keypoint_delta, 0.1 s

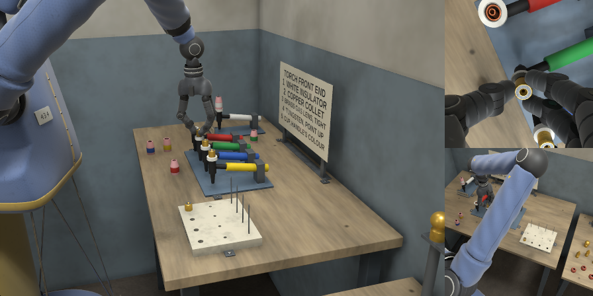R -93 472 1356, 2 100 1, 98 -2 -18, 7, tips 0 -14 177, 15 16 178, -15 15 178. Base. Camera 611, -1 37 93, 100 2 0

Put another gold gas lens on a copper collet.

R500500500508500500493500502t500510495i500491496m500494498 B500500500
